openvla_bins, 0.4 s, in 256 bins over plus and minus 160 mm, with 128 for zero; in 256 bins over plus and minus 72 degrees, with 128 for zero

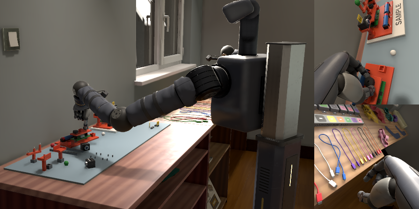R 372 -117 2198, 7 97 23, -9 -22 97, 13, tips 15 27 124, 15 66 126, 7 44 74, -10 40 66, -22 39 60. L -334 102 1772, -2 98 21, 18 21 -96, 8, tips 15 -30 124, 15 -62 125, 6 -44 66, -10 -41 58, -21 -41 52. Base. Camera 551, 2 -98 -21

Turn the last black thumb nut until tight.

128 128 128 128 128 128 32 128 128 128 128 128 128 128 128 128 128 128 128 128 128 128 128 124 127 128 121 126 36 126 146 133 127 112 132 128 128 128 128 128 129 128 129 129 128 128 128
